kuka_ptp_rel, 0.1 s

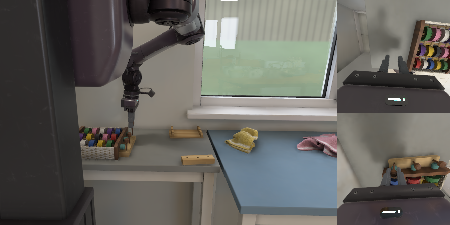R joints 83 17 -109 75 -65 0 60, 519 -64 81, 1 4 -100, -100 1 -1, 16. L joints 104 50 -126 106 -64 2 -37, 453 255 146, 0 0 -100, -1 -100 0, 24. Torso joints 797. Camera -468 -228 411, 96 0 -27, 0 -100 1

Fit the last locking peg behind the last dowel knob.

R: PTP_REL {A1 -0.30, A2 -0.24, A3 -0.11, A4 -0.54, A5 0.25, A6 -0.02, A7 -0.25}
R: GRIP(0.3)
